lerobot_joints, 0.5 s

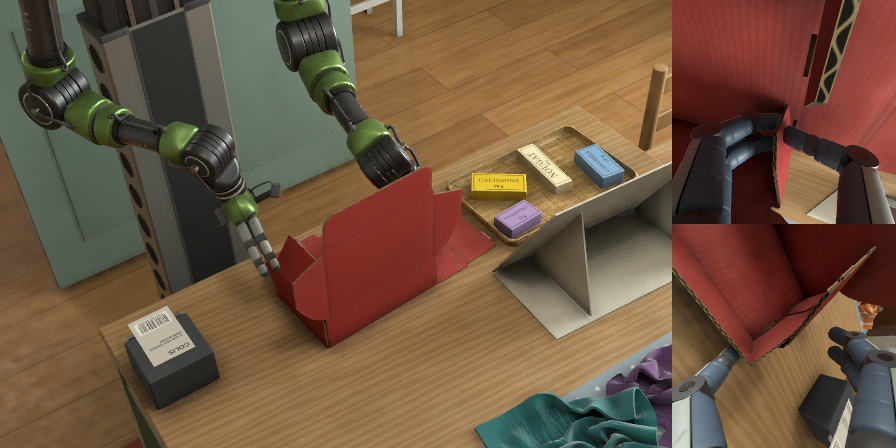R joints -26 -17 109 9 -79 41, 424 -74 83, 72 1 -69, 65 -37 67, 97, tips 0 -57 146, 12 56 147, -12 57 147. L joints -11 9 77 -30 -86 -70, 533 165 26, 17 -19 -97, -4 98 -20, 0, tips 0 6 126, 12 -9 130, -12 -6 129. Torso joints 753. Base. Camera 1532 -592 1293, -63 38 -68, 57 82 -7
{"right_j1.pos": -26.4, "right_j2.pos": -17.4, "right_j3.pos": 109.4, "right_j4.pos": 9.5, "right_j5.pos": -79.1, "right_j6.pos": 41.5, "right_grip.pos": 77, "right_thumb_x.pos": 0.0, "right_thumb_y.pos": -57.3, "right_thumb_z.pos": 145.7, "right_index_x.pos": 11.5, "right_index_y.pos": 56.0, "right_index_z.pos": 146.9, "right_middle_x.pos": -11.5, "right_middle_y.pos": 56.9, "right_middle_z.pos": 146.9, "left_j1.pos": -10.9, "left_j2.pos": 9.1, "left_j3.pos": 76.9, "left_j4.pos": -29.5, "left_j5.pos": -86.2, "left_j6.pos": -70.5, "left_grip.pos": 0, "left_thumb_x.pos": 0.0, "left_thumb_y.pos": 6.0, "left_thumb_z.pos": 126.2, "left_index_x.pos": 11.5, "left_index_y.pos": -8.9, "left_index_z.pos": 130.4, "left_middle_x.pos": -11.5, "left_middle_y.pos": -6.3, "left_middle_z.pos": 128.5, "t1.pos": 753.0, "forward.pos": 0.0, "left.pos": 0.0, "turn_left.pos": 0.0}

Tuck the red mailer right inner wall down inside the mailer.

{"right_j1.pos": -26.2, "right_j2.pos": -16.6, "right_j3.pos": 109.3, "right_j4.pos": 9.5, "right_j5.pos": -79.7, "right_j6.pos": 41.3, "right_grip.pos": 58, "right_thumb_x.pos": 0.0, "right_thumb_y.pos": -39.7, "right_thumb_z.pos": 145.6, "right_index_x.pos": 11.5, "right_index_y.pos": 42.0, "right_index_z.pos": 146.7, "right_middle_x.pos": -11.5, "right_middle_y.pos": 41.9, "right_middle_z.pos": 146.4, "left_j1.pos": -11.0, "left_j2.pos": 9.2, "left_j3.pos": 75.6, "left_j4.pos": -29.4, "left_j5.pos": -85.4, "left_j6.pos": -70.4, "left_grip.pos": 0, "left_thumb_x.pos": 0.0, "left_thumb_y.pos": -10.9, "left_thumb_z.pos": 113.4, "left_index_x.pos": 11.5, "left_index_y.pos": 9.1, "left_index_z.pos": 118.4, "left_middle_x.pos": -11.5, "left_middle_y.pos": 7.7, "left_middle_z.pos": 120.7, "t1.pos": 752.5, "forward.pos": 0.0, "left.pos": 0.1, "turn_left.pos": 0.0}
